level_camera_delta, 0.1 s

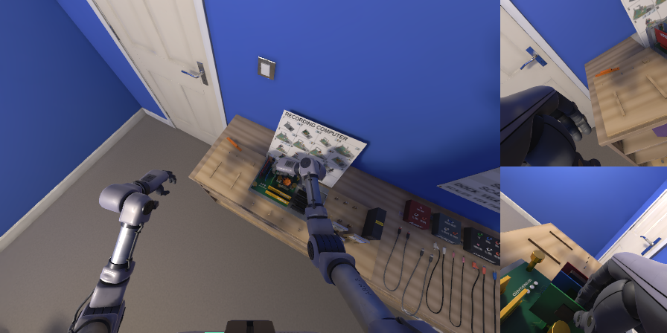R 145 828 337, -20 97 12, -86 -24 44, 0, tips 14 42 123, 21 57 125, 5 56 125, -12 43 55, -28 40 51. L -341 681 213, 0 100 0, -26 0 -96, 32, tips 15 -23 124, 23 -71 125, 5 -70 125, -11 -40 66, -27 -38 59. Base. Head 0 66. Camera 926, 0 91 41, 100 0 0

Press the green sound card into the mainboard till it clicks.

R500500500500500500510t500492501i501506500m500506500r500499503l500499502 L500500500t501500500i500500500m500499500r500500500l500500500 B500500500
